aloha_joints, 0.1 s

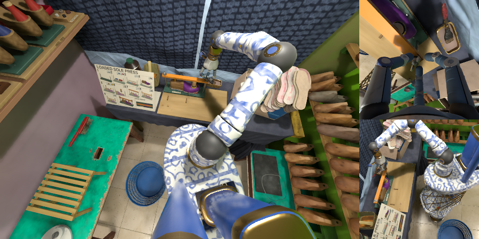R joints 60 55 59 90 129 -65 -74, 533 -205 939, 0 0 -100, -9 -100 0, 29, tips 0 -22 146, 19 11 146, -19 11 146. Torso joints 570. Base. Head -15 66. Camera -3 136 1571, 39 -11 -91, -26 -97 0
[1.052, 0.965, 1.028, 1.571, 2.250, -1.128, -1.289, 0.20, 0.000, -0.022, 0.146, 0.019, 0.011, 0.146, -0.019, 0.011, 0.146, 0.570, 0.000, 0.000, 0.000, -0.261, 1.153]

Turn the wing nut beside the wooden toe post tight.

[1.042, 0.990, 1.023, 1.498, 2.251, -1.162, -1.335, 0.20, 0.000, -0.022, 0.146, 0.020, 0.011, 0.146, -0.019, 0.012, 0.146, 0.570, 0.000, 0.000, 0.000, -0.261, 1.151]
